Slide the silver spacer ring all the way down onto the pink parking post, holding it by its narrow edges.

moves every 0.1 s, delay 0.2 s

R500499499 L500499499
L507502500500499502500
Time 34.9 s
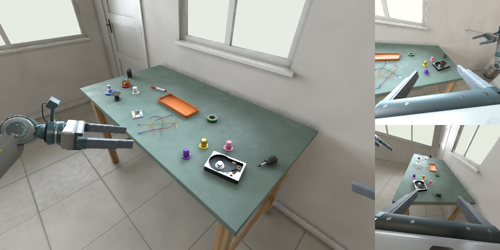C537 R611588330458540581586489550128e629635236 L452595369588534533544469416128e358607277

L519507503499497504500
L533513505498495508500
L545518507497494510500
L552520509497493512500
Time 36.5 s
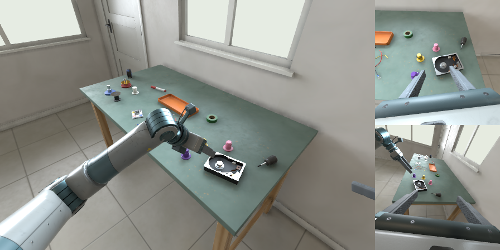C537 R610588330458540581586489550128e628635235 L516623382543578546579491440080e414613323

L532512504498495508500
L519507502499497505500
L508503500
hold
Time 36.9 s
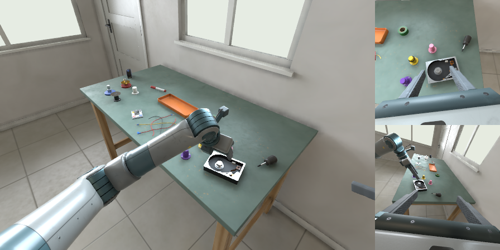C537 R610588330458540581586489550128e628635235 L531629384529584545584499447080e436609330

hold
hold
hold
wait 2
L498498499
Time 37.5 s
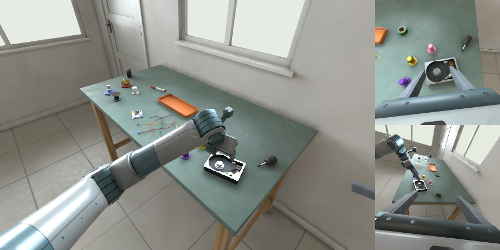C537 R610588330457540581586489550128e628635235 L532629384528585545585501447080e440608330

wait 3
L500506502500500500460
L501513506500500500460
L502522509500500500466
L503526511
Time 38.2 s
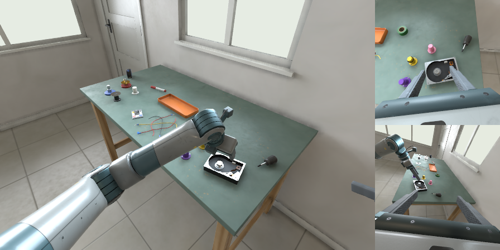C537 R610588330457540581586489550128e628635235 L532630385528585545585501447072e440608330

L503529511
L502530509
L501527505
L500523502
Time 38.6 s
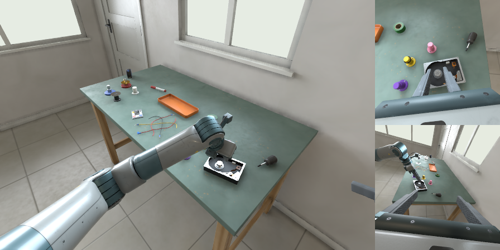C537 R610588330457540581586489550128e628635235 L533639389528585545585501447038e440611329

L499516500
L499511499
L498505499
hold
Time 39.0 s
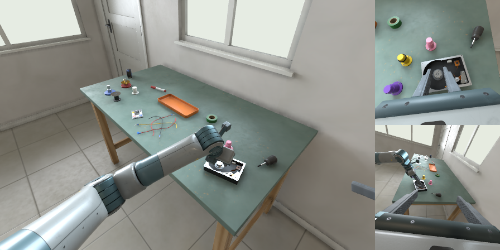C537 R610588330457540581586489550128e628635235 L534648390528585545585501447038e440614326

hold
hold
L500499499500500499497
L500499500
L499499500500500500497
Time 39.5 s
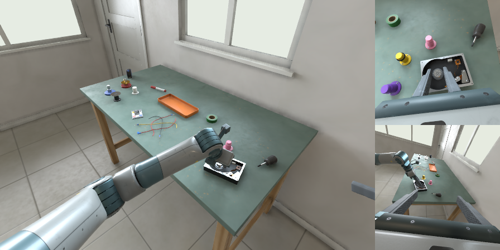C537 R610588330457540581586489550128e628635235 L533650390528585545585501447038e440615326

hold
L499499499500500500497
hold
hold
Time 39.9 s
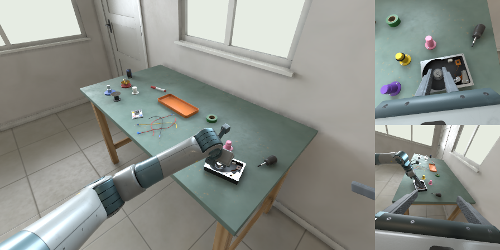C537 R610588330457540581586489550128e628635235 L534650390528585545585500447032e440615326

hold
L499498499
L499497499
L499496499
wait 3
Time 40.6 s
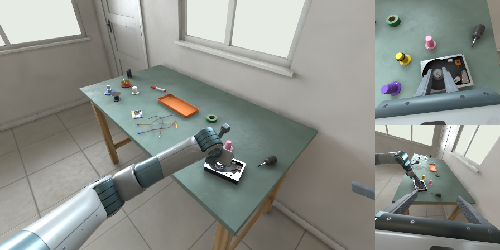C537 R610588330457540581586489550128e628635235 L534649390528585545585500447032e440615326

L499497499500500500490
L499495499500500500490
L499491500500500500490
L499489499
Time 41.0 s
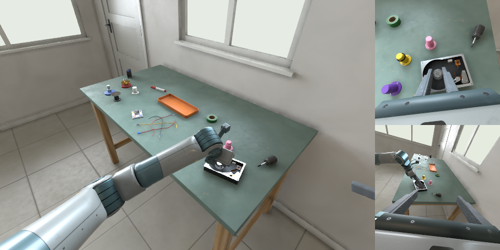C537 R610588330457540581586489550128e628635235 L534649390528585545585500447031e440615326

L499486499
L499486499
hold
hold
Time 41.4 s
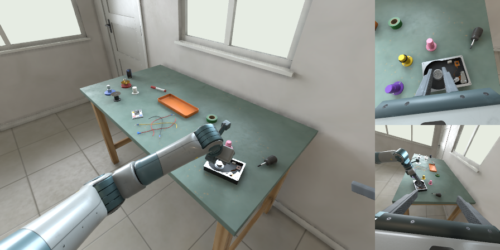C537 R610588330457540581586489550128e628635235 L533646390528585545585500447031e440613327

L499498499
hold
hold
L503492507
L507485516
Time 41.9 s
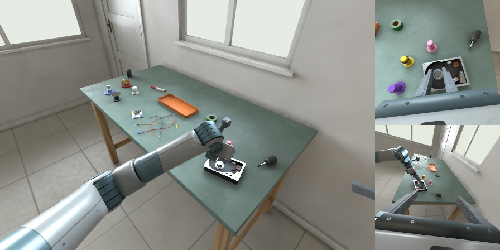C537 R610588330457540581586489550128e628635235 L534643390528585545585500447031e440612328

L514482527500499500500
L517485535
L521489543e535477510
L521494545501499499500
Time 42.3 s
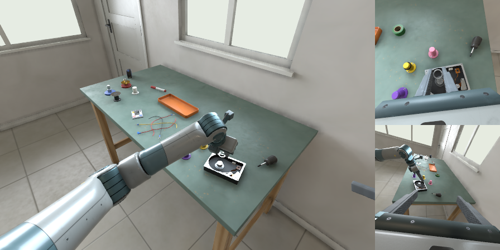C537 R610588330458540581586489550128e628635235 L537639397528585545585500447031e444608330

L520499542
L517502536
L511505525502499500500
L506508513
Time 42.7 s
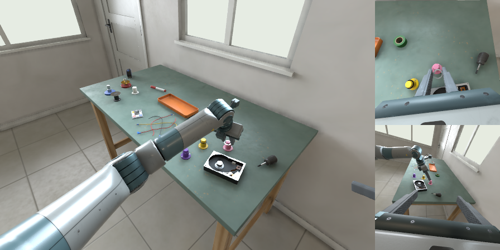C537 R610588329458540581586489550128e628635235 L544638413528585545585500448031e457599334

L501507505
hold
hold
hold
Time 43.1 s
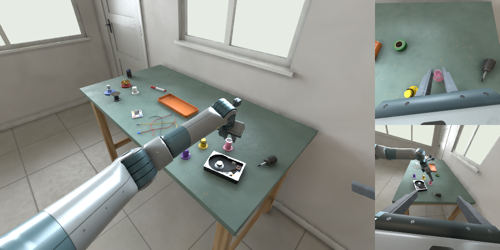C537 R610588329458540581586489550128e628635235 L547640419527585546586500449031e463596334

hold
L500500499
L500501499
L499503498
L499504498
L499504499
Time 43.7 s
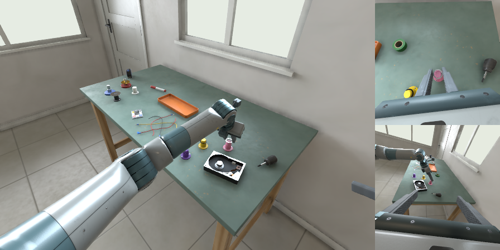C537 R610588329457540581586489550128e628635235 L547641419527584546586500449031e463596334

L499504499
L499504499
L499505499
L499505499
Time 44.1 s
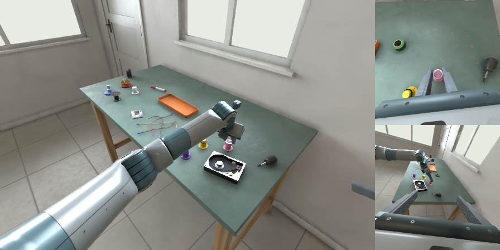C537 R610588329457540581586489550128e628635235 L547643419527584546586501449031e463597334

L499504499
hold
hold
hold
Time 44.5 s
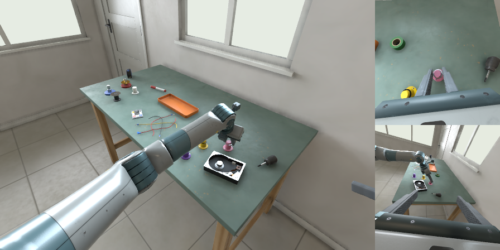C537 R610588329457540581586489550128e628635235 L547645419527584546586500449031e463598333

L499500499499500500523
hold
R499499499 L499499499500500500500
hold
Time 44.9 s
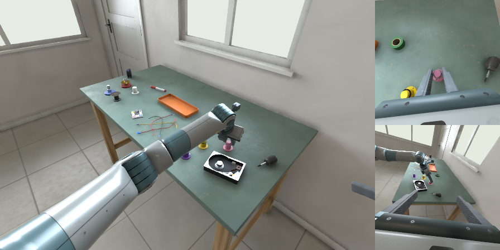C537 R610588330457540581586489550128e628635235 L547645419527585546586500449039e463598333

L499491498
L498478497
L495463494
L492451489
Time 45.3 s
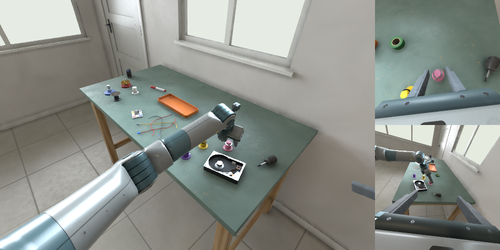C537 R610588329457540581586489550128e628635235 L547645418527585546586500449054e463598333

L490451486
L491456486
L493469489
hold
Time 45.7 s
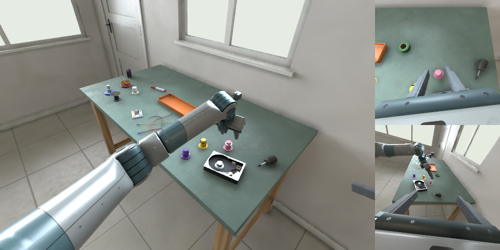C537 R610588329457540581586489550128e628635235 L545630415527584546586500449054e459593336

L498494497
hold
hold
hold
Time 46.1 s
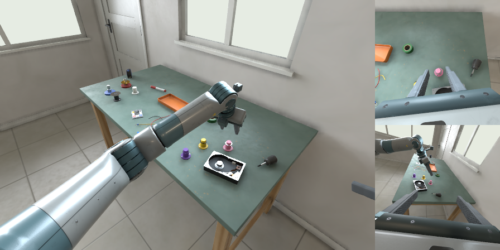C537 R610588329457540581586489550128e628635235 L544622413527585546586500449054e457591338

hold
hold
hold
hold
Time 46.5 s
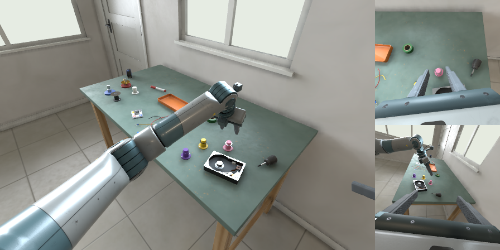C537 R610588329457540581586489550128e628635235 L544622413527585546586500449054e457591338

hold
hold
hold
hold
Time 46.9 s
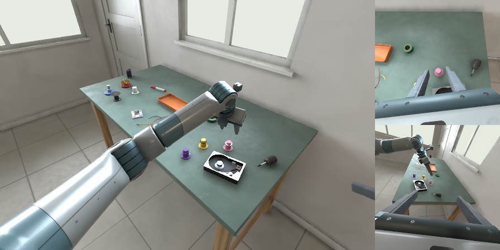C537 R610588329457540581586489550128e628635235 L544622413527585546586500449054e457591338

done
